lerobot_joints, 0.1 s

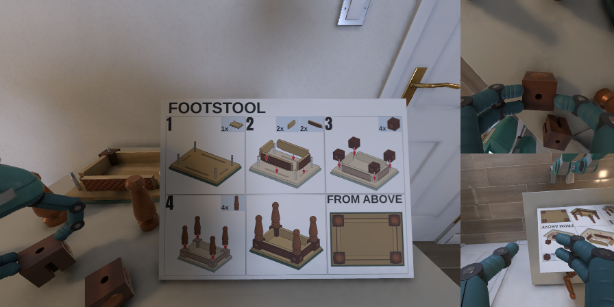R joints 88 90 -54 119 112 -101 -36, 354 -302 1112, 0 -1 -100, 0 100 -1, 51, tips 0 -35 145, 12 33 146, -12 33 146. L joints 57 79 -70 125 -107 71 25, 336 293 821, 0 -1 -100, 81 -59 0, 37, tips 0 30 130, 12 -25 131, -12 -25 131. Torso joints 483. Base. Head 0 28. Camera 199 0 1066, 88 0 -47, 0 -100 0
{"right_j1.pos": 88.0, "right_j2.pos": 89.6, "right_j3.pos": -53.7, "right_j4.pos": 119.2, "right_j5.pos": 111.9, "right_j6.pos": -101.5, "right_j7.pos": -35.9, "right_grip.pos": 41, "right_thumb_x.pos": 0.0, "right_thumb_y.pos": -35.0, "right_thumb_z.pos": 145.4, "right_index_x.pos": 11.5, "right_index_y.pos": 33.3, "right_index_z.pos": 146.4, "right_middle_x.pos": -11.5, "right_middle_y.pos": 33.3, "right_middle_z.pos": 146.4, "left_j1.pos": 57.0, "left_j2.pos": 79.0, "left_j3.pos": -70.4, "left_j4.pos": 124.5, "left_j5.pos": -106.5, "left_j6.pos": 71.1, "left_j7.pos": 24.7, "left_grip.pos": 29, "left_thumb_x.pos": 0.0, "left_thumb_y.pos": 29.6, "left_thumb_z.pos": 129.6, "left_index_x.pos": 11.5, "left_index_y.pos": -24.6, "left_index_z.pos": 130.7, "left_middle_x.pos": -11.5, "left_middle_y.pos": -24.5, "left_middle_z.pos": 130.7, "t1.pos": 482.8, "forward.pos": 0.0, "left.pos": 0.0, "turn_left.pos": 0.0, "pan.pos": 0.0, "tilt.pos": 28.0}

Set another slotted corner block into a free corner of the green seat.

{"right_j1.pos": 87.9, "right_j2.pos": 89.6, "right_j3.pos": -53.8, "right_j4.pos": 119.1, "right_j5.pos": 111.8, "right_j6.pos": -101.5, "right_j7.pos": -35.9, "right_grip.pos": 41, "right_thumb_x.pos": 0.0, "right_thumb_y.pos": -35.0, "right_thumb_z.pos": 145.5, "right_index_x.pos": 11.5, "right_index_y.pos": 33.7, "right_index_z.pos": 146.5, "right_middle_x.pos": -11.5, "right_middle_y.pos": 33.7, "right_middle_z.pos": 146.5, "left_j1.pos": 62.0, "left_j2.pos": 78.8, "left_j3.pos": -68.0, "left_j4.pos": 119.8, "left_j5.pos": -99.8, "left_j6.pos": 74.8, "left_j7.pos": 41.0, "left_grip.pos": 18, "left_thumb_x.pos": 0.0, "left_thumb_y.pos": 23.7, "left_thumb_z.pos": 127.6, "left_index_x.pos": 11.5, "left_index_y.pos": -20.5, "left_index_z.pos": 128.6, "left_middle_x.pos": -11.5, "left_middle_y.pos": -20.5, "left_middle_z.pos": 128.7, "t1.pos": 483.0, "forward.pos": 0.0, "left.pos": 0.0, "turn_left.pos": 0.0, "pan.pos": 0.1, "tilt.pos": 28.0}
